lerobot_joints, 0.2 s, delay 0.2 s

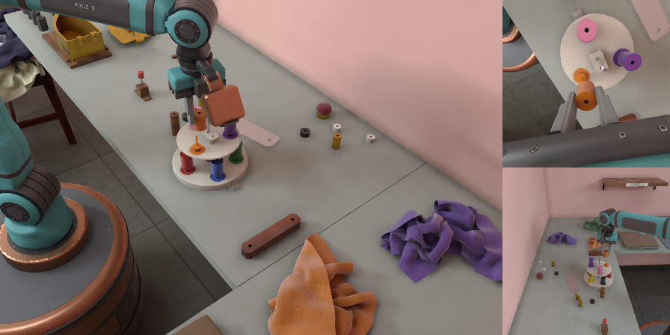R joints 44 -8 105 0 82 55, 428 -358 187, 0 0 -100, 99 -17 0, 29. Base. Camera 28 -1089 817, 44 58 -69, 82 -58 3
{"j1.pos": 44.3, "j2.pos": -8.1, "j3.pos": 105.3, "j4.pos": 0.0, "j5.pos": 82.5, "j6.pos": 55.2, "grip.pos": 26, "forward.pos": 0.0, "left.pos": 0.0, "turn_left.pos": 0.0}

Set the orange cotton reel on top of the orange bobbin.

{"j1.pos": 44.6, "j2.pos": -9.0, "j3.pos": 107.3, "j4.pos": -0.1, "j5.pos": 81.5, "j6.pos": 55.0, "grip.pos": 17, "forward.pos": 0.0, "left.pos": -0.1, "turn_left.pos": 0.0}
